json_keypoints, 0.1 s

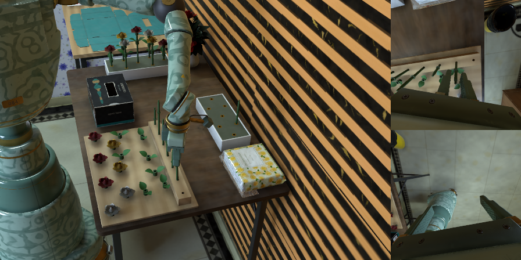R 368 -298 283, 0 0 -100, 0 -100 0, 110. L 488 357 127, -1 -1 -100, 79 -62 -1, 22. Base. Camera 1339 -184 1040, -64 45 -62, 55 83 4
{"right": {"points": [367.9, -297.9, 402.8, 367.7, -233.0, 282.8, 367.9, -363.0, 282.8]}, "left": {"points": [489.2, 357.3, 246.7, 504.1, 343.6, 126.6, 471.0, 369.5, 126.9]}, "base": [0.0, 0.0, 0.000]}

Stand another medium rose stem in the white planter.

{"right": {"points": [367.8, -298.1, 402.8, 367.7, -233.1, 282.7, 367.9, -363.1, 282.8]}, "left": {"points": [489.2, 357.4, 243.2, 504.4, 343.6, 123.2, 471.4, 369.5, 123.3]}}
